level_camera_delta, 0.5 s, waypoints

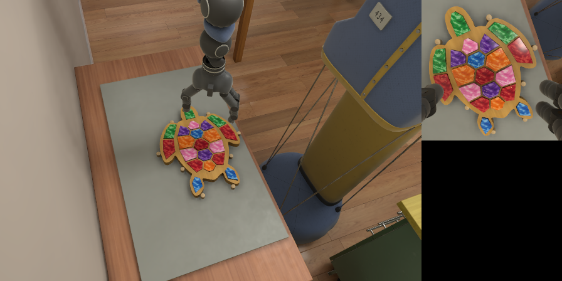R 54 750 587, 2 100 -1, 99 -2 -15, 121, tips 0 -74 177, 15 71 179, -15 70 179. Camera 1813, 6 84 53, 100 -8 0

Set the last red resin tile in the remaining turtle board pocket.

R468499565501500502531t500480499i500520499m500521499
